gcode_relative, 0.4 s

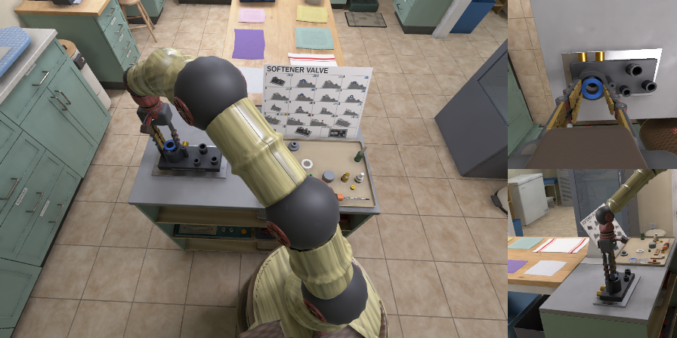R 672 293 130, 0 0 -100, -36 -93 0, 45. Camera 44 174 861, 49 -17 -86, -32 -95 0

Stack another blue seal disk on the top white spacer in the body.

G91 G1 X-0.5 Y-0.6 Z-7.9 A0.0 B0.0 C0.0 S41.7
